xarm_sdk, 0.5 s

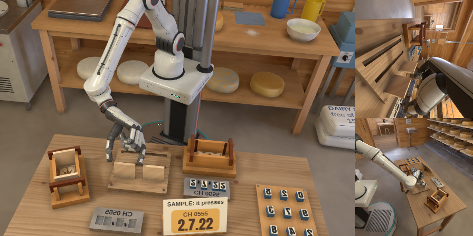R 705 148 116, 74 31 -60, -37 93 1, 60, tips 21 11 176, 21 122 178, 9 62 105, -14 58 94, -30 56 85. Base. Camera 1403 645 1074, -69 -30 -66, -44 90 6
arm.set_servo_cartesian([705.5, 148.2, 115.6, 179.0, 53.1, -158.8])
arm.set_gripper_position(371)
arm.move_thumb(21.0, 11.0, 176.4)
arm.move_index(21.1, 121.5, 178.2)
arm.move_middle(8.9, 62.0, 105.2)
arm.move_ring(-14.0, 57.6, 93.5)
arm.move_little(-30.0, 55.9, 84.6)
base.move(0.0, 0.0, 0.0)

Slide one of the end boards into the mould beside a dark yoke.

arm.set_servo_cartesian([705.1, 148.7, 98.4, 179.3, 53.6, -158.6])
arm.move_thumb(21.1, 11.1, 176.4)
arm.move_index(21.1, 121.7, 178.2)
arm.move_middle(8.9, 61.6, 105.0)
arm.move_ring(-14.4, 58.0, 93.0)
arm.move_little(-30.0, 56.0, 84.5)
base.move(0.1, -0.2, 0.0)
